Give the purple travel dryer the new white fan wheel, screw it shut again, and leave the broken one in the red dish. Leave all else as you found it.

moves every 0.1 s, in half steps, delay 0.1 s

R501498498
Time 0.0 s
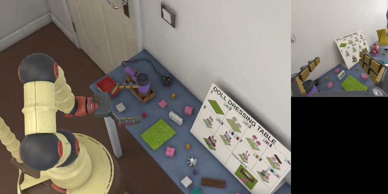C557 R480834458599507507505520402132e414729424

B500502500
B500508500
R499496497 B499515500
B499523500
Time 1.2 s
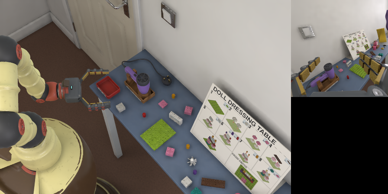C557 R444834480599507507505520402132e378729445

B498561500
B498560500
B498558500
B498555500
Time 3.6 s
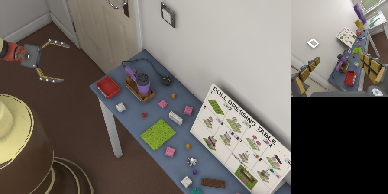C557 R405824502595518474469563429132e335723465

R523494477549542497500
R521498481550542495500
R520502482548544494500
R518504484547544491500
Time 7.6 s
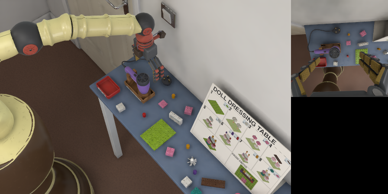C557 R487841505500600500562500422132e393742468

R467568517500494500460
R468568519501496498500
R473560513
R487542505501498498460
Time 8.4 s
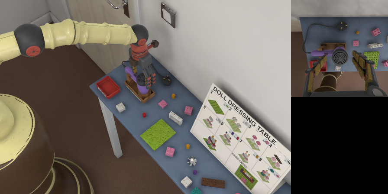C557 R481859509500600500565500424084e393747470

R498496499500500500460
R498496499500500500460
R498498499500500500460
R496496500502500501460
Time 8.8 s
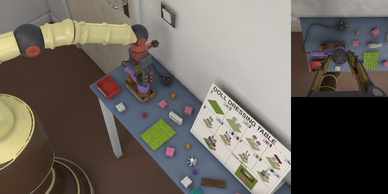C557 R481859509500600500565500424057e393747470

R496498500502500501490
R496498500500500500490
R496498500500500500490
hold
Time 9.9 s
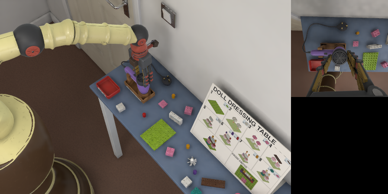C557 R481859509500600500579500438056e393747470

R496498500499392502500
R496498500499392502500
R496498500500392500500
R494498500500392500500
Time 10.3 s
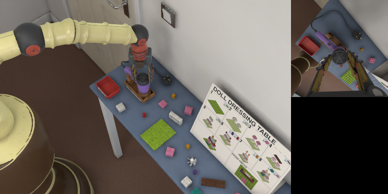C557 R481859509500600500599500512056e393746470

R496498500499392502500
R496498500499392502500
R496498500499392502500
R494498500500392500500
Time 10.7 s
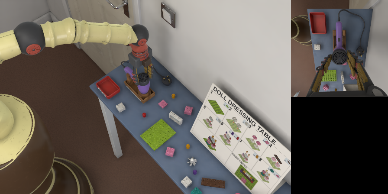C557 R481859509500600500561500579056e394745470

R494498500500392500500
R496498500500392500500
R496498500499392502500
R496498500497392501500
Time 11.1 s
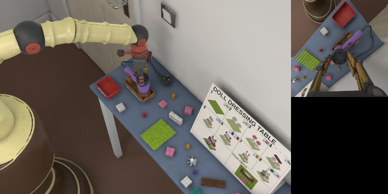C557 R481859508500600500497500600056e394744470

R496498500498392499500
R496498500500392500500
R496498500500392500500
R496498500498392499500
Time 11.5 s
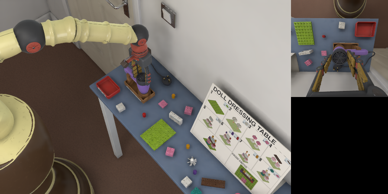C557 R481858508500600500427500568056e394743471

R496498500498392499500
R496498500498392499500
R496498500498400499512
R496500500500436500500
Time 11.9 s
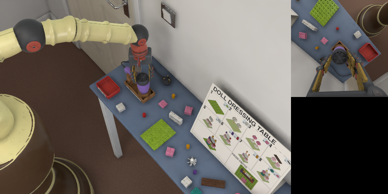C557 R481858508500600500401500487056e395742471

R496500500500474500500
hold
hold
hold
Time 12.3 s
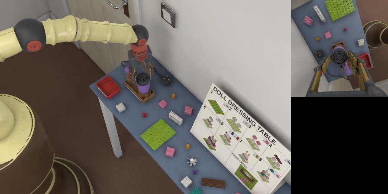C557 R481859509500600500405500468068e395742471

hold
hold
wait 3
R494492500
hold
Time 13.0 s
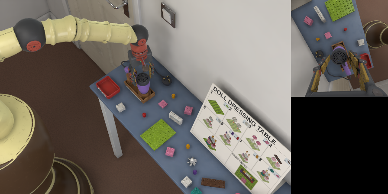C557 R481859509500600500405500468068e395742471

hold
hold
hold
R498496499500546500500
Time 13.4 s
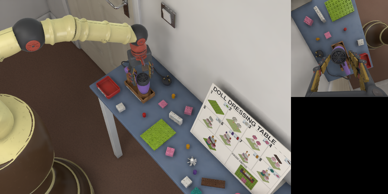C557 R480858509500600500405500468068e394741471

R498496499500590500500
R498496499501610498500
R498496499501610498500
R496496498500610500500
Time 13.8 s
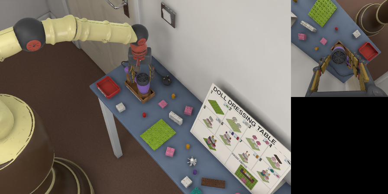C557 R480858509500600500405500530068e395741471

R498496499500610500500
R498496499501610498500
R498496499501610498500
R496496498500610500500
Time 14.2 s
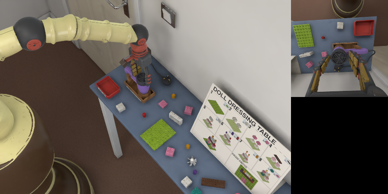C557 R481858509500600500447500585068e395740471

R498498499500610500500
R498498499501610498500
R498496499501610498500
R496496498501610498500
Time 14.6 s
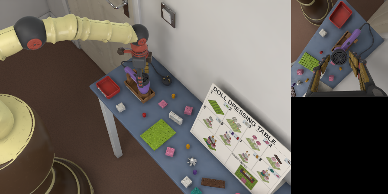C557 R481859509500600500525500597068e396740471

R496496498500610500500
R498498499502610501500
R500496500501610498500
R498496499501610498500
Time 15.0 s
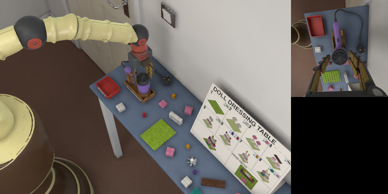C557 R481859508499600500592501539068e397739471

R496496500501602498500
R496496498501564498500
R498496499500524500500
Re494528498
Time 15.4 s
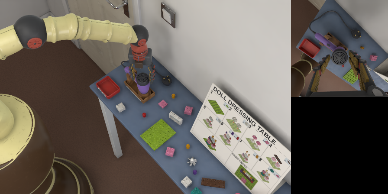C557 R481859508500600500598500481068e396739471

R498496499500498500460
R496496498501498498460
R496496500500500500460
R496496500500500500500
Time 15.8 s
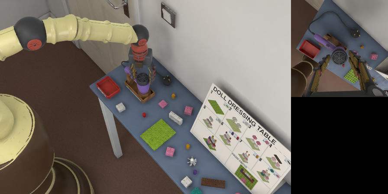C557 R481859508500600500598500481068e396740471

R498496499500500500460
R496496498500500500460
R496498498500500500490
R496498498500500500490
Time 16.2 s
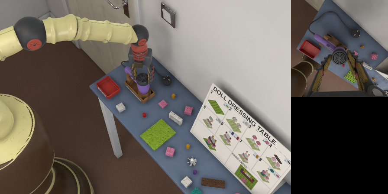C557 R481859508500600500598500480057e396740471

R496498498500500500490
hold
R498498499500492500500
R498498499500456500500
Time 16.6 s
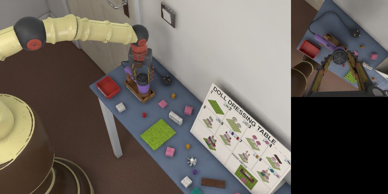C557 R481859508500600500598500481056e396740471

R496498498500416500500
R496498498500396500500
R498498499500392500500
R498498499500392500500
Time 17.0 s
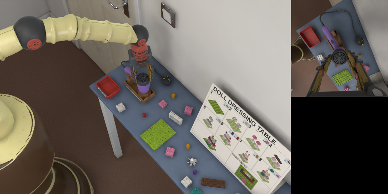C557 R481858508500600500592500540056e396740471

R498498499500392500500
R498498499500392500500
R498498499498392499500
R497498501498394499500
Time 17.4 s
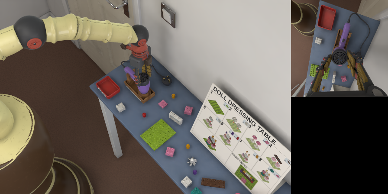C557 R481858508500600500536500593056e397739471

R496498500500394500500
R496498498500392500500
R498498499499392502500
R497498501497392501500
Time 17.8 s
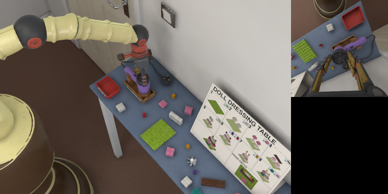C557 R481858508500600500469500595056e397738471

R496498500498392499500
R496498498500392500500
R496498498500392500500
R496498500498392499500
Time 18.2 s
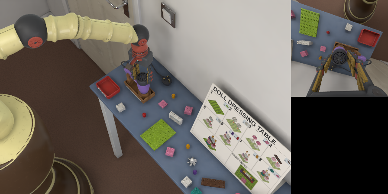C557 R481858508499600501406499535056e397738472

R496498500498392499500
R496498500498392499500
R496498500498392499500
R496498500500392500500
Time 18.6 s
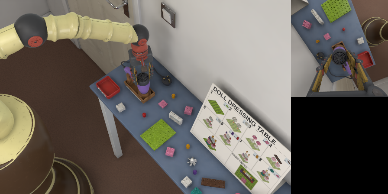C557 R481858508500600500409500458056e397737472

R496498500500400500512
R496498500500438500500
R496498500500476500500
hold
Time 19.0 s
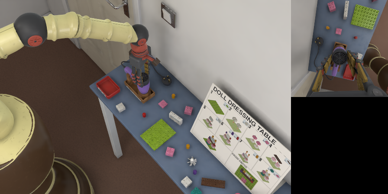C557 R481858508500600500446500416056e397736472

hold
hold
hold
hold
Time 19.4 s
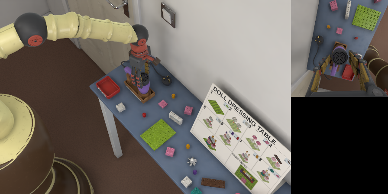C557 R481859508500600500448500415068e397737472

hold
hold
R498496499500546500500
R498496499500592500500
R498496499501610498500
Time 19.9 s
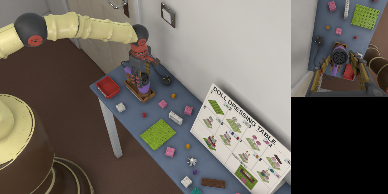C557 R481858508500600500430500429068e398737472

R498496499501610498500
R496496500500610500500
R496496498500610500500
R496496498500610500500
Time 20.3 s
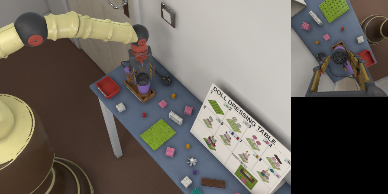C557 R481858508500600500400500502068e398736472

R496496498500612500500
R496496498501612498500
R498496499501610498500
R497496501500610500500
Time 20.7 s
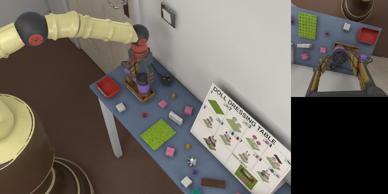C557 R481858508500600500426500567068e398736472

R497496501500610500500
R496498498500610500500
R496496498501610498500
R496496498501610498500
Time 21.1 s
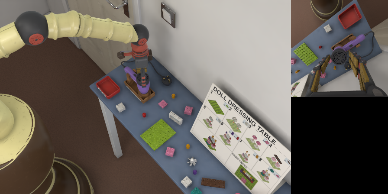C557 R481858508500600500509500600068e398735472

R496496498501610498500
R496498498500612500500
R498496499500604500500
R497496501501564498500
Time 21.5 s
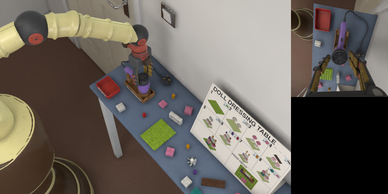C557 R481859508499600500579501562068e399735472

R497494501501524498500
hold
R498496499500500500460
R498498499500498500460
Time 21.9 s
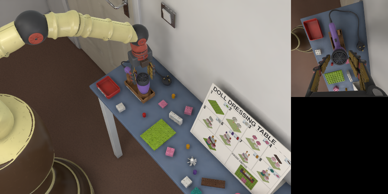C557 R481858508500600500589500545068e398735472

R498496499500498500460
hold
R496496498500500500460
R496496498500500500460
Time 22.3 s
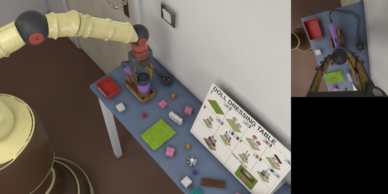C557 R481858508500600500589500546057e399735472

R496496498500500500490
R496496498500500500490
R496496498500500500490
hold
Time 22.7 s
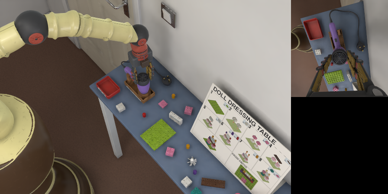C557 R481858508500600500589500546056e398734472

R498496499500492500500
R498496499500456500500
R498496499500416500500
R496496500500398500500
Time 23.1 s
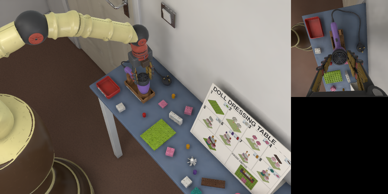C557 R481858508500600500577500564056e399734472

R496496500500394500500
R496496498499392502500
R498496499499392502500
R496496498499394502500
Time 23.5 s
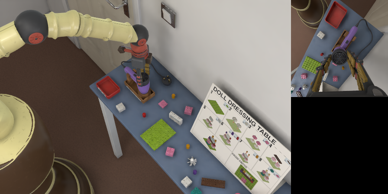C557 R481858508500600500509500600056e399734472

R496496498500394500500
R496496498500392500500
R498496499497392501500
R497496501497394501500
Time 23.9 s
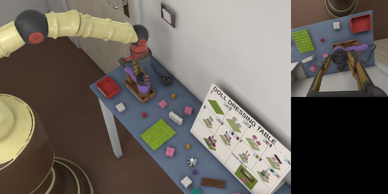C557 R481858508500600501443499582056e399734472

R498496499498394499500
R496496498500392500500
R496496498498392499500
R496496498498392499500
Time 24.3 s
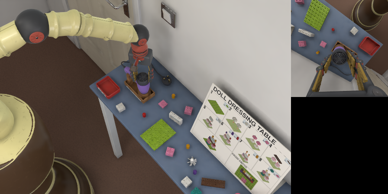C557 R481858508500600500400499508056e399733473

R496496498498392499500
R496498498498394499500
R497496501498394499500
R497496501498392499500
